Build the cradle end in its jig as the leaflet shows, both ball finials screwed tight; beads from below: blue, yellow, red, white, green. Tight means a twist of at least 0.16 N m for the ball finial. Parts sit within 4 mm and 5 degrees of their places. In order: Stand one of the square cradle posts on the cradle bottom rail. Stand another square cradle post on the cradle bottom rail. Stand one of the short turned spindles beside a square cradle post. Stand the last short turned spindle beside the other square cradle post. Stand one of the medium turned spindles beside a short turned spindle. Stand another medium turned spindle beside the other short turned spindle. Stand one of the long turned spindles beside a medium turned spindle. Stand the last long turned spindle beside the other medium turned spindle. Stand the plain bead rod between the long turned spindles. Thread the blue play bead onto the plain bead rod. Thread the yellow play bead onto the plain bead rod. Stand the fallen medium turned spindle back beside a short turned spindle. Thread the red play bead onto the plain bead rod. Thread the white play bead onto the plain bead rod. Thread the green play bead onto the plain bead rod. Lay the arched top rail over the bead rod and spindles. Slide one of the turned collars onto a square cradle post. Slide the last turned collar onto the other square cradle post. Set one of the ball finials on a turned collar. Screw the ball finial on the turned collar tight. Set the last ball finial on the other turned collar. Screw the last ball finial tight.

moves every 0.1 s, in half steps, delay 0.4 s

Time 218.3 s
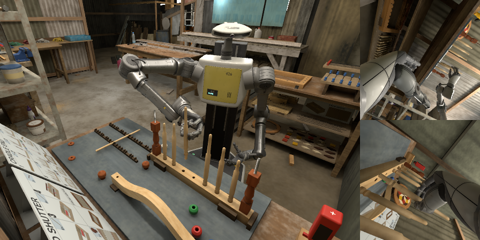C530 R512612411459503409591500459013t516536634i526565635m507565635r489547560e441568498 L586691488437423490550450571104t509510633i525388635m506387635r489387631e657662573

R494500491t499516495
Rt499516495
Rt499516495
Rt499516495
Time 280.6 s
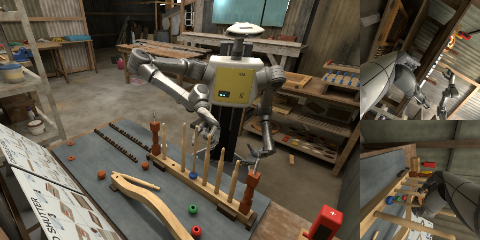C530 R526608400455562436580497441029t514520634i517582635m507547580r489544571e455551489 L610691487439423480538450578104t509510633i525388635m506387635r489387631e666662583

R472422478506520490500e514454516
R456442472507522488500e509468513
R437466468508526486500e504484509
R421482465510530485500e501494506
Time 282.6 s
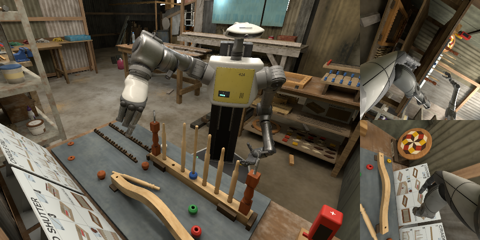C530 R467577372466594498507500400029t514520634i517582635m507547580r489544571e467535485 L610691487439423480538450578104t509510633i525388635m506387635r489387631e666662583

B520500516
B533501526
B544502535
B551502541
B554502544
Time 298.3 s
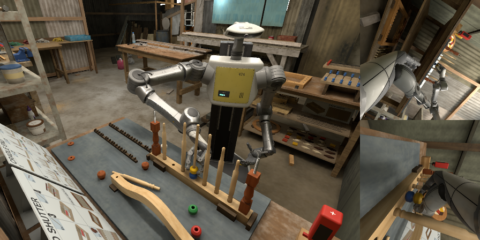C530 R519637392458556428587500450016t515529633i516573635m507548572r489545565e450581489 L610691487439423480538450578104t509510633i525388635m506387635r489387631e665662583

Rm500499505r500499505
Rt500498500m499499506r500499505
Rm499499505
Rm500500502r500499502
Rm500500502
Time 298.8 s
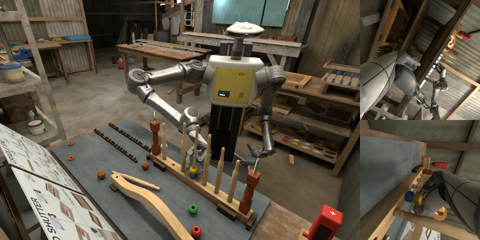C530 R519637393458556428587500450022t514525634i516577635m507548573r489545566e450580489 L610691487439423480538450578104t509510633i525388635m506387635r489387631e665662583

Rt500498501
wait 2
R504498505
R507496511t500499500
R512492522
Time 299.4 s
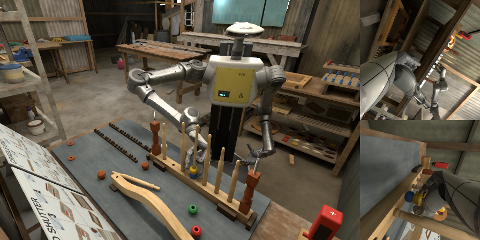C530 R519637393458556428587500450023t514523634i516579636m507546580r489543571e450580489 L610691487439423480538450578104t509510633i525388635m506387635r489387631e665662583

R520488532
R526484542t500501500
R526484542
R519488533
R512494519
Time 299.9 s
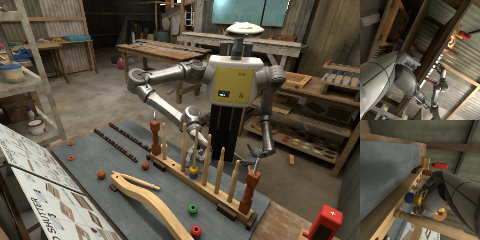C530 R521636396458556428587500450024t514522634i516579636m507546580r489543571e450580489 L610691487439423480538450578104t509510633i525388635m506387635r489387631e665662583

R505498508
R502498504
hold
hold
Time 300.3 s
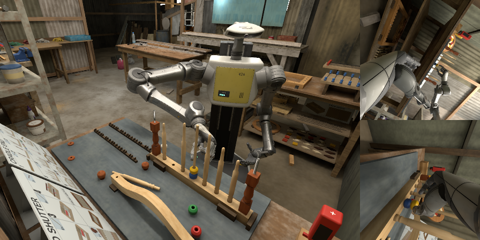C530 R525633403458556428587500450023t514523634i516579636m507546580r489543571e450579489 L610691487439423480538450578104t509510633i525388635m506387635r489387631e665662583

R500482500499502497500t501504500i500497500e497482501
R497462498501506494500t501506500i500495500
R495430497501512491500t501506500i500494500
R494406494501516487500t501505500i500494500
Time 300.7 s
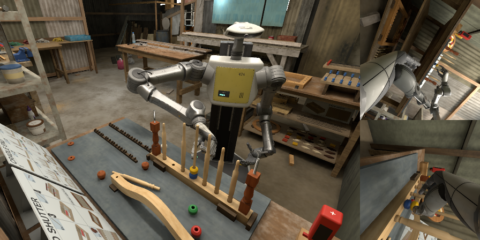C530 R526633404458556428587500450023t514523634i516579636m507546580r489543571e450579489 L610691487439423480538450578104t509510633i525388635m506387635r489387631e665662583

R494392494502518485500t500502499i500497499
R493386493502518485500t500505499i500494499m500501498r500501498e507420511
R494384494502518485500t500500499i500499500m500501500r500501500e511418512
R493384493502520485500t500503499i500496499m500500499r500500499
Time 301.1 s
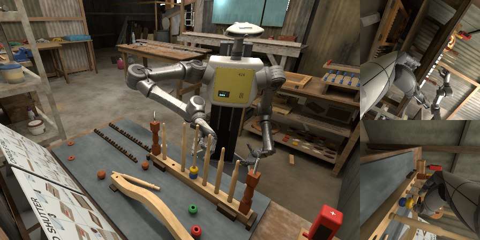C530 R525622403457558431583495445015t515529634i517574636m507546580r489543571e449570490 L610691487439423480538450578104t509510633i525388635m506387635r489387631e665662583

R492386495502520485500t500503499i500497499m500500497r500500498
R490388494502520485500t500503500r500500497
R483398494502520485500m500500497r500500497
R472416492501520484500m500500497r500500497e507456519
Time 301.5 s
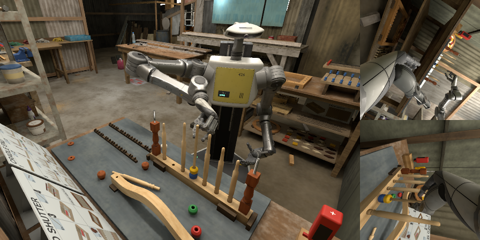C530 R523598402456565438574487434010t516532633i517569635m507547579r489544570e451554493 L610691487439423480538450578104t509510633i525388635m506387635r489387631e665662583

R454444490502522482500t499496501i499504501m500499504r500500504e498474522
R435470490503524480500m500499504
R418498488502526478500m500500505
R403520489502528478500t500499500r500500501
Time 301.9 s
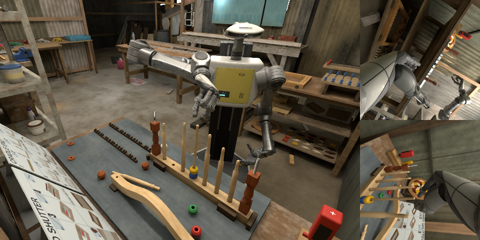C530 R519576400455572447561481423005t516535633i517566634m507547575r489544567e453542497 L610691487439423480538450578104t509510633i525388635m506387635r489387631e665662583

R397532487502528478500
R395532486502526478500e474522533
R396532489502526478500e478518531
R396532489502528478500e481518526
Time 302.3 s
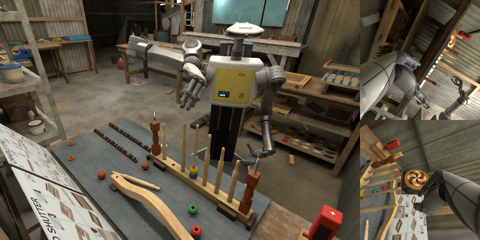C530 R504572398459580457541474413011t515531634i516570635m507546580r489544571e449544503 L610691487439423480538450578104t509510633i525388635m506387635r489387631e665662583

R396534489504528479500
R394534488504528479500
R397534487502528478500
R399536488502526478500
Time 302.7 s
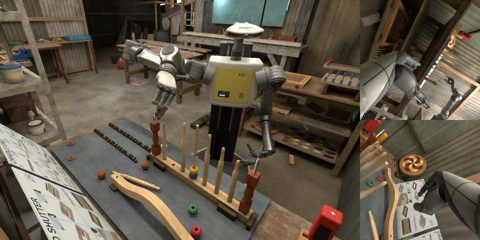C530 R481580395466588467518471406011t515531634i516570635m507547580r489544571e443549510 L610691487439423480538450578104t509510633i525388635m506387635r489387631e665662583

R407540494501524479500
R418550498502524482500e494514506
R437564506501520487500e492520505
R455576515500514488500e488530511
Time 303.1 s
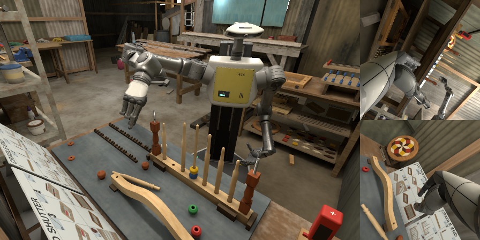C530 R457588392476594475492473404011t515531634i516570635m507547580r489544571e441554513 L610691487439423480538450578104t509510633i525388635m506387635r489387631e665662583

R472590522501510491500e487536513
R483598527501508494500e487536518
R491602530501506494500e488536516
R495602530500506493500
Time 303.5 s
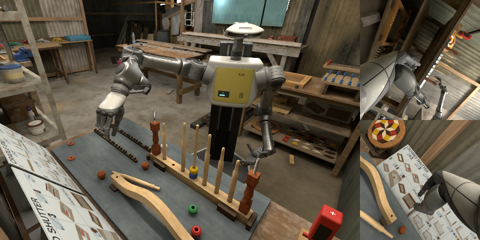C530 R441602393485597480474477406011t515531634i516570635m507547580r489544571e439558515 L610691487439423480538450578104t509510633i525388635m506387635r489387631e665662583

R495598527500506493500
R494586525500506496500
R497562520500504496500
R499538513
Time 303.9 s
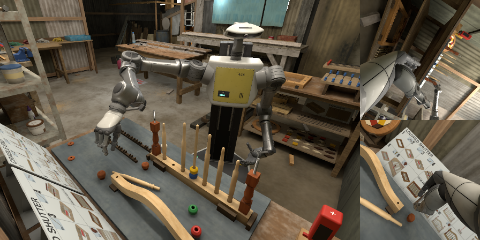C530 R437624399490598482467480408011t515531634i516570635m507547580r489544571e436567519 L610691487439423480538450578104t509510633i525388635m506387635r489387631e665662583

R500516507
hold
hold
hold
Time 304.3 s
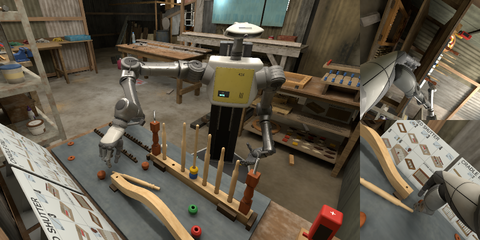C530 R436641403493598482463481409011t515531634i516570635m507547580r489544571e435574520 L610691487439423480538450578104t509510633i525388635m506387635r489387631e665662583

hold
R502502501t500501500
R502508501503502499500t500505499i501495499m500500499r500500499
R502516501t500501500i500499500m499500500r500499500
R501522503503500499500t500501500i500499500r500499500
R501526503503500499500t500505499i500496499m500500498r500500499
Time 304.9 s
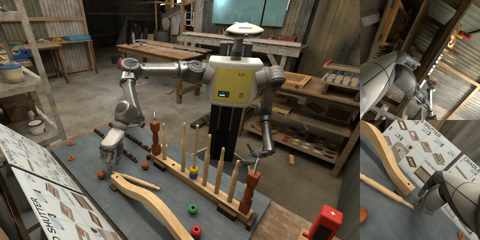C530 R436643404493598482463481409011t515531634i516570635m507547580r489544571e435574520 L610691487439423480538450578104t509510633i525388635m506387635r489387631e665662583

R503524502t500498500i500501500m500501500r500501500
R504522500502500501500m500500501
R502518501t499496501r500500501e501506494
R502514501e503502492
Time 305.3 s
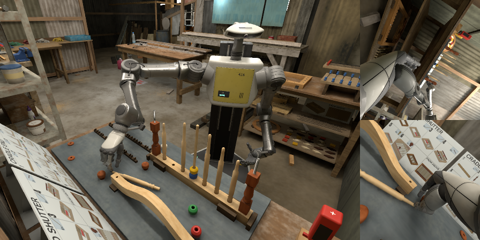C530 R435647404494599485462484409008t516534634i517568635m506547580r489543571e435576519 L610691487439423480538450578104t509510633i525388635m506387635r489387631e665662583

R502508501
hold
hold
Rt500502500
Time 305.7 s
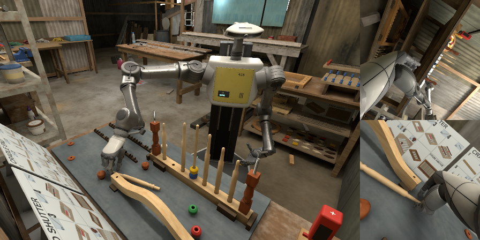C530 R436652404494599486462485409010t516532634i517569635m506547580r489544571e435578518 L610691487439423480538450578104t509510633i525388635m506387635r489387631e665662583

Rt501505500i500497500
hold
R502502501t501505500
Rt501505500i500497501
Rt501505500i500497501
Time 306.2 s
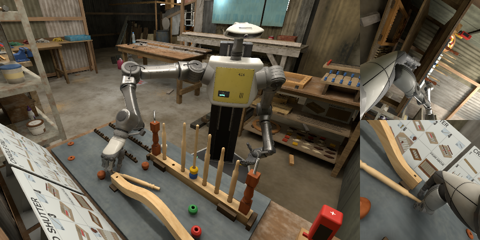C530 R436653404494599486462485409009t516533634i517569635m506547580r489543571e435578517 L610691487439423480538450578104t509510633i525388635m506387635r489387631e665662583

Rt501506499i500496500
Rt501507500i500493500
Rt501506500
Rt500502499i500497499
